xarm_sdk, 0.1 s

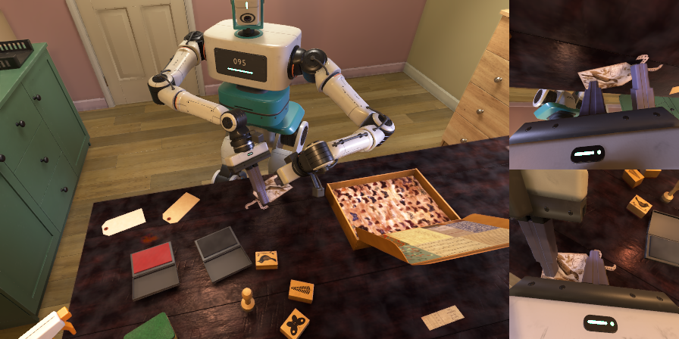R 487 240 19, 30 50 -81, 86 -51 0, 0. L 390 252 17, -29 -50 -82, 86 -50 0, 0. Camera 1054 491 732, -65 -32 -69, -42 91 -2
right.set_servo_cartesian([486.6, 240.1, 18.7, 179.8, -35.6, 59.5])
right.set_gripper_position(0)
left.set_servo_cartesian([390.1, 251.8, 16.9, 179.7, 35.3, 59.7])
left.set_gripper_position(0)

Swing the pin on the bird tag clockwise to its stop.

right.set_servo_cartesian([490.9, 238.9, 12.7, 179.9, -35.1, 50.4])
left.set_servo_cartesian([390.1, 251.7, 9.1, 180.1, 35.0, 60.0])
left.set_gripper_position(3)
